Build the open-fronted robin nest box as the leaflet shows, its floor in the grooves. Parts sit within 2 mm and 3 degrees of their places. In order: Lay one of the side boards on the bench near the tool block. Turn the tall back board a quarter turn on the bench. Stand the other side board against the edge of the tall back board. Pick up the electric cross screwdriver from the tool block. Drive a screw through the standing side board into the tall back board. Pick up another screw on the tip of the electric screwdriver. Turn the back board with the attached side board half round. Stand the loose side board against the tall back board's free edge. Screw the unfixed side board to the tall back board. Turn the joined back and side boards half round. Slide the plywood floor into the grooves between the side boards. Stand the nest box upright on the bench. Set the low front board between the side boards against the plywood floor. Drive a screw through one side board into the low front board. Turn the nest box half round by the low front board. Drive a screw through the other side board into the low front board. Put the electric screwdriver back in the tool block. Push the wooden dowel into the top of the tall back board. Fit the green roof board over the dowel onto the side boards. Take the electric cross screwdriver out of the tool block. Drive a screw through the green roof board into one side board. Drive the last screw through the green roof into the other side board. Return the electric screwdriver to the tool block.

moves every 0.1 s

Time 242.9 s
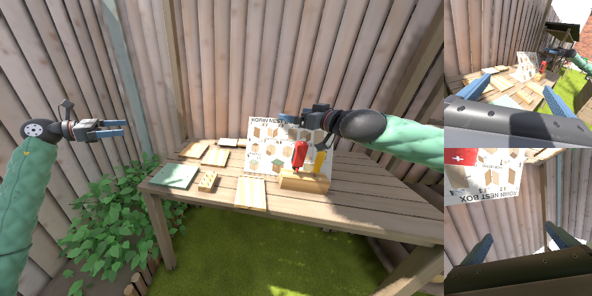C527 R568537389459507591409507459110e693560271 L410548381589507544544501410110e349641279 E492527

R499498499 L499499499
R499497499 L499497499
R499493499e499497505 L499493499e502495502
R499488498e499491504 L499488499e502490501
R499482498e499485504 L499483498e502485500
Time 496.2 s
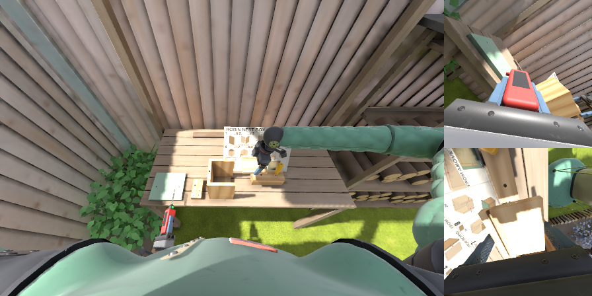C553 R544667347479598499500499400100e670580309 L436703291499500600570429500042e333631238 E500552

B457478501
B463481500
R500501503 B474487500
hold
R495503508499500499500
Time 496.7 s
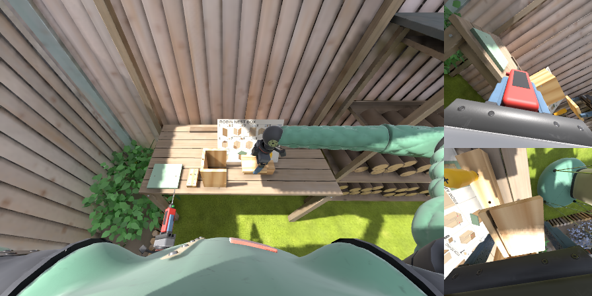C552 R542667352479598501500501400100e667581315 L434702297499499600571429500042e331632244 E500552

hold
hold
hold
hold
hold
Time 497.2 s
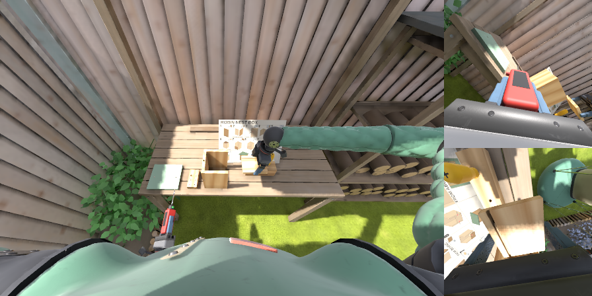C552 R543667349479598500500500400100e670580311 L435702293499499600571429500042e333632240 E500552

hold
hold
hold
R504510495
R510522489
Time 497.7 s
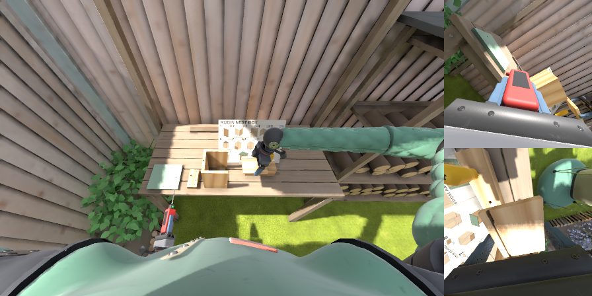C552 R544669349479598500500500400100e670581310 L435702294499499600571429500042e333632239 E500552

R516535484
R519542482e505514486
R520545482e505512487
R520547482500499500500
R519547482
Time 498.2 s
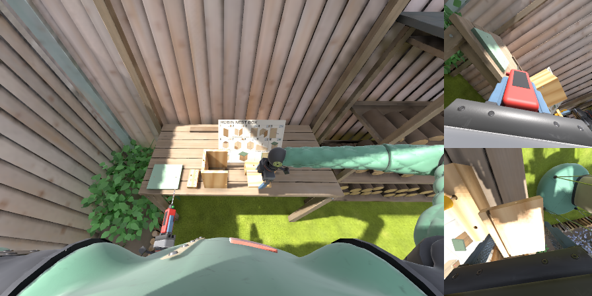C552 R552691341479598500501500400100e673588303 L435702294499499600571429500042e333632240 E500552

R518545483
R516541485e500513492
R512535489e498511497
R506525494
R501516497
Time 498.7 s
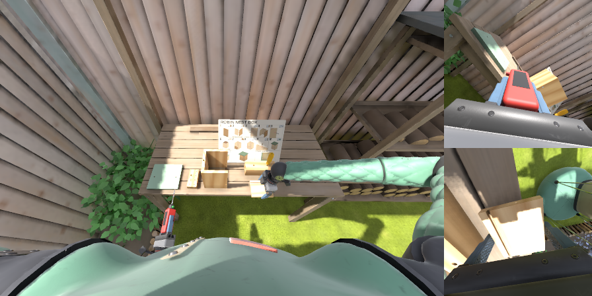C552 R559712335479598500501500400100e673595298 L435702294499499600571429500042e332632240 E500552

R500506499
hold
R500498499
hold
hold
R500505499
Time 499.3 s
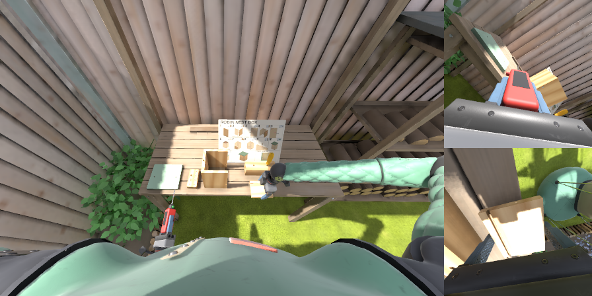C552 R559714335479598500501500400100e673596298 L435702294499499600571429500042e333632240 E500552

R501512498
R501514498
R501511499
R500508499
R500506499500500500510
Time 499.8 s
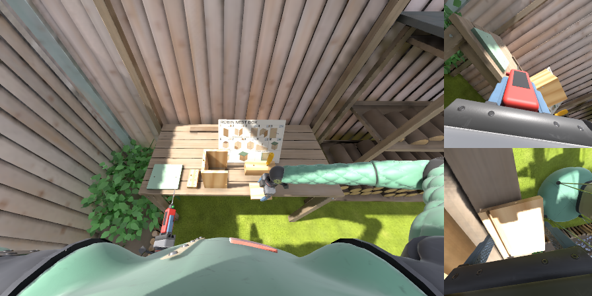C552 R560720334479598500501500400100e671599298 L435702294499499600571429500042e333632240 E500552

hold
R500500499
hold
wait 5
R501499499
Re498498504
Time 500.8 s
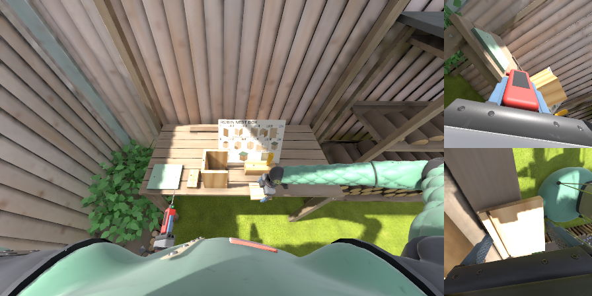C552 R560721334479598500501500400110e671600298 L435702294499499600571429500042e333632240 E500552

hold
hold
R500490499 L498497512497498505500
R499480499500499500500 L495495526494496510500
R498471499501496500500 L492493540490494514500
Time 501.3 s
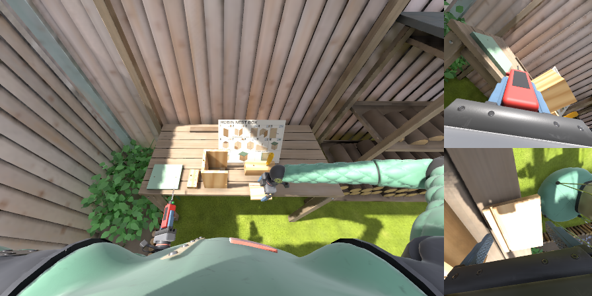C552 R560716335479598500502500400110e672598298 L434702301495505600577436507042e332631241 E500552

R496469499502491500460e504485503 L490493547488492517500e497493520
R495476500504484499460e501486508 L490492551487492518500e499495524
R494487500506479499460e496492512 L490491551487492518500e501497524
R492493500506476499460e494495513 L490490550487492518500e503499524
R492493500506475499475e493495514 L493488549485492517500e506500527
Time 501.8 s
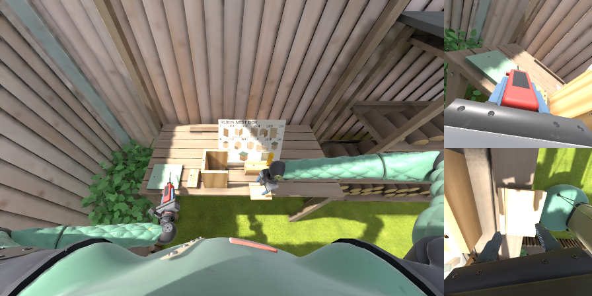C552 R557707335480598501535508407066e673592301 L428698328475525594590469532042e332628252 E500552

R493493500506476498500e493494514 L498485545482493513500e507500529
R493493500507476498500e493494514 L503481542480493509500e509501531
R492493500507475499500e493494514 L508479534478493504500e510501531
R492493500506476499500e493494514 L512478525477493499500
R492493500506476499500e493493514 L518476518477494494500
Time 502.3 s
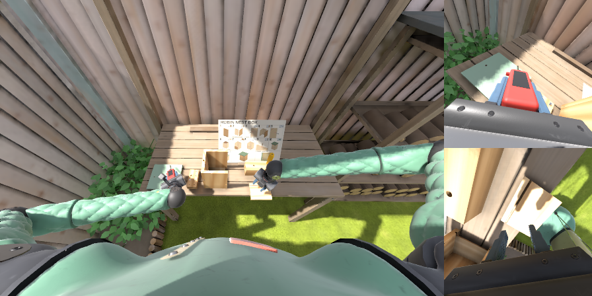C552 R553704335482598505572517433045e670588306 L431689347462556574586493550042e336628266 E500552

R492493500507476499500e492493514 L520476511478494491500
R491492499507476499500 L522475506479494489500
R488492498507476500500 L524475502480494487500
R485492495508476503500 L524476499481494486500
R481491493509477506500e495495508 L526475498481494485500
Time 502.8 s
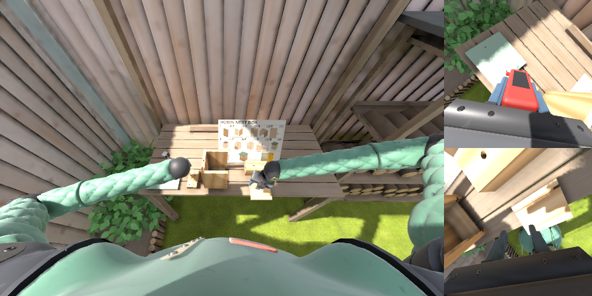C552 R546701334476597509593525473045e667586311 L443677349472586543579496561042e341630277 E500552

R476490490509479510500 L526475497480494485500
R472489487508481513500 L526476497481494486500
R468489482508483517500 L526475497480494486500
R464488480508486520500 L525476497481494486500e515502522
R462487478507489522500 L520485498485495488500e508494521
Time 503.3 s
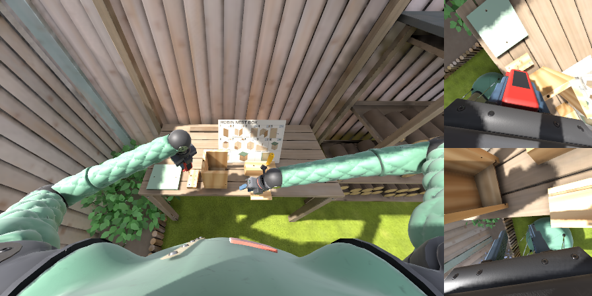C552 R532696327451586512587549504045e668588308 L456666348492599511573498568042e349633287 E500552

R463487477506491523500 L514498499490496492500e505496514
R463489476506492524500 L507507498494498496500
R463491478508493523500 L501508499
R467496481511492521500 L499507499
R473501484515491518500 L499505499
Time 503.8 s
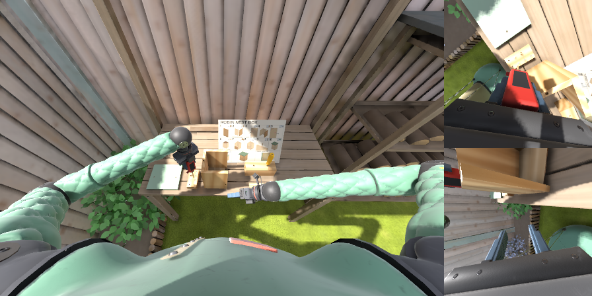C552 R512692316418556511556577528045e669604297 L459668348499600501571500571042e350632289 E500552

R482507489519492513500 L499504499
R489513494522493508500 L499504499
R497517500523494503500 L500503499
R502520505524495499500 L500502499
R507522508525496496500
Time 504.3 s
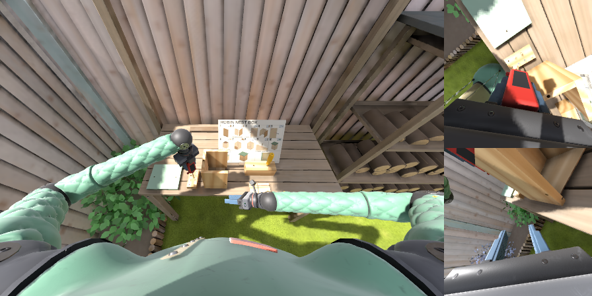C552 R509700315412542520544562564045e668622280 L459671348499600501571500571042e350633289 E500552

R510522509525497494500
R512520509523498492500
R513518507523499490500
R515515506523500488500
R517512503521500486500e501507480
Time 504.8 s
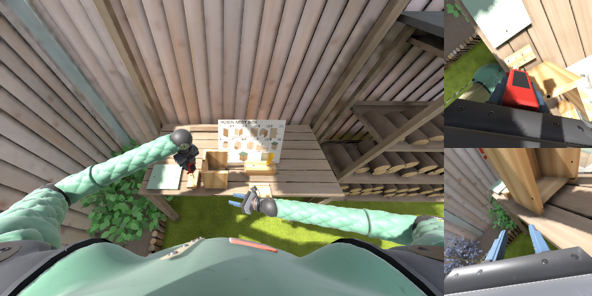C552 R516710320418545535549522585045e668631263 L459671348499600501571500571042e350633289 E500552

R519509502519501485500e503500488
R520506501519502483500
R521502498517503482500
R522499496516504480500
R523496494514505479500
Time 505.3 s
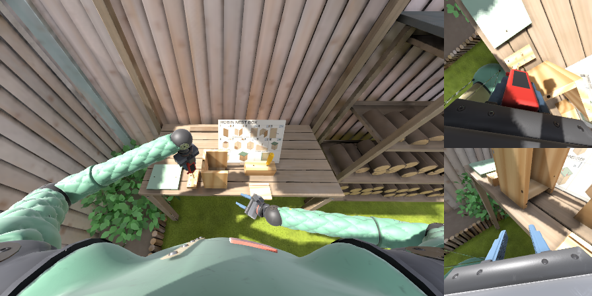C552 R527712320437555555552478582045e671629257 L459671348499600501571500571042e350633289 E500552

R524493492513505479500
R524491492512506479500
R525490491512507478500
R525490491511507478500e500501497
R525489491511507479500e499502497
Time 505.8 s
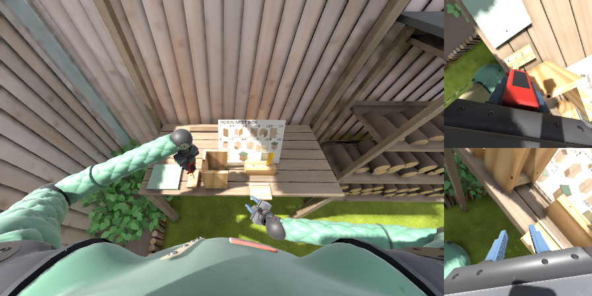C552 R540708316467560573544442568045e673627254 L459671349499600501571500571042e350633289 E500552

R526488491512507478500e498505495
R526488491512507478500e496507493
R525487491512507478500
R525487491511507479500
R525487490512507478500
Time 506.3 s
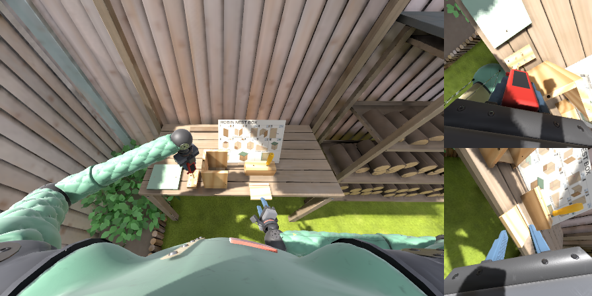C552 R554702312498550586523416549045e672630250 L459671349499600501571500571042e350633289 E500552

R523488491511507479500
R519497496509506483500
R514506502507504489500
R508510506504502494500e495507506
R503510506
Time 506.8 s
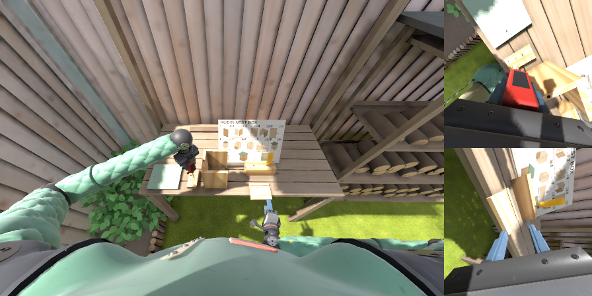C552 R562703312515537592506407537045e669634248 L459671349499600501571500571042e350633290 E500552

R500506504
hold
hold
hold
hold
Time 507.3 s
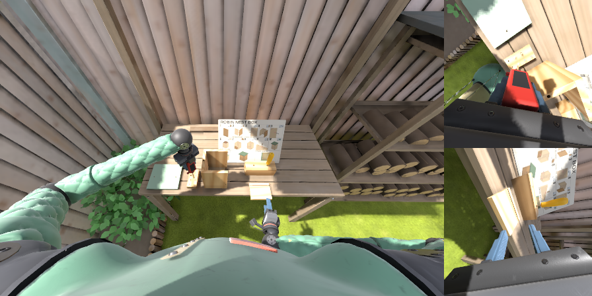C552 R562704313515538592506407537045e669634249 L459671349499600501571500571042e350633290 E500552

hold
L499498499
R499499499
L499498499
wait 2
R500504502504500499500 L499502501499499499500
R500510505508500499500 L498506502
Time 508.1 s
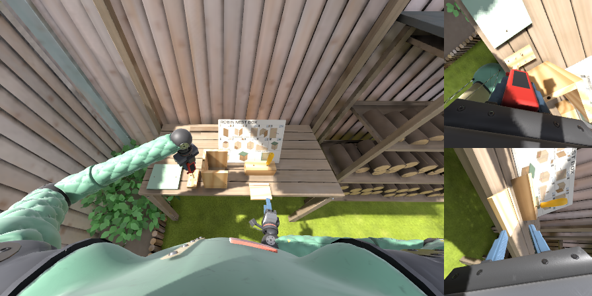C552 R562705313515534593506406534045e668635249 L459672349499600501570500571042e350633289 E500552

R501517508511500498500 L498507502
R501519509514500497500 L498505502
R501521509515500497500 L499504501
R501521509515500498500 L499503500
R501519509514499498500e483516508 L499501500
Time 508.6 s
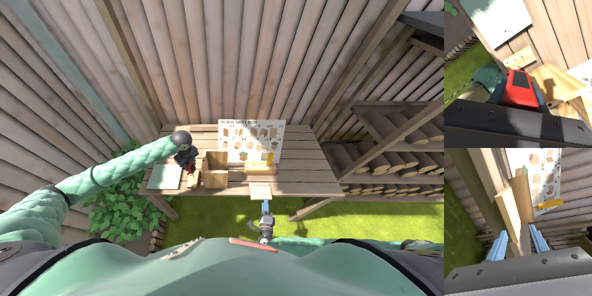C552 R563716318516509598502400509045e661644249 L458675350499600500570500571042e350633288 E500552

R501517510512499498500 L499500500
R502510512507500498500 L499499499
R502503513 L499498497
R502499513 L500498496
R502499512500500500500 L502498497
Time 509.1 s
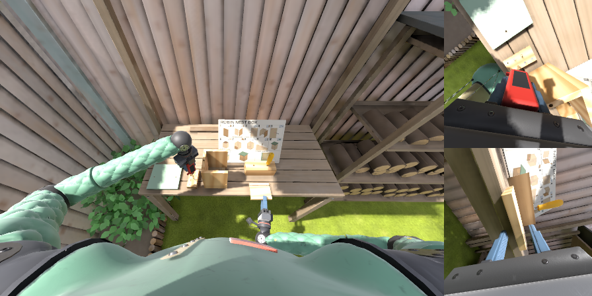C552 R564720325516500599500400500045e656648252 L458676350499600501570500571042e349633288 E500552

R502499510 L502498499
R502499508500500500460 L502499501
R501499504500500500460 L500499501
R500498501500500500460 L499500499
R500492500500500500474 L498501498500500499500
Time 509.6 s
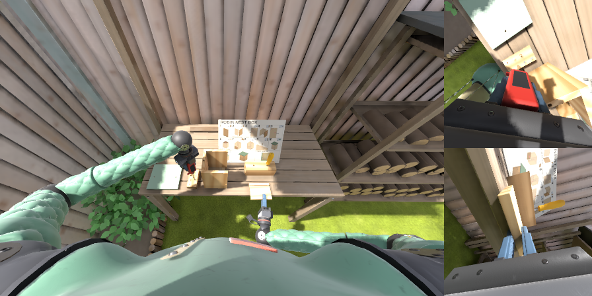C552 R564720328515500599500400500016e656648253 L459676350500600500570500571042e350633288 E500552

R500487499 L499502499
R500479499e507492504
R499476499e508491504 L500500499
R500483500 L500492499
L499481499
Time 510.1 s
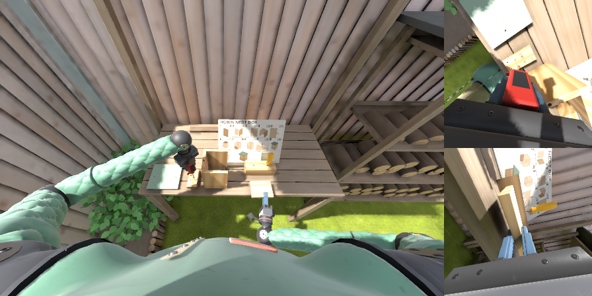C552 R564712328515501599500400501016e660644253 L459674350500600500570500571042e350633288 E500552

R500497499 L499474499
L500473498
L500473498
L500475499
L499484499
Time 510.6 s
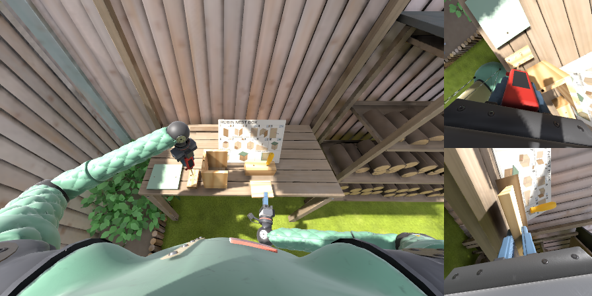C552 R564711328515500599500400500016e660644253 L458662350500600500570500571042e349630292 E500552

hold
hold
L500498499
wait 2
L503503498
L505508497
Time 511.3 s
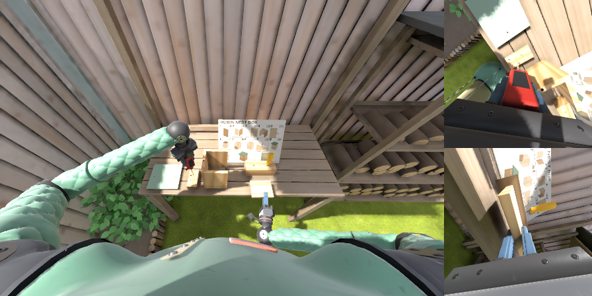C552 R564711328515500599500400500016e660644253 L459662350500600500570500571042e349630292 E500552

L504512497
L501513498
L500510498
R499499499501500500500 L499505499
L499502499
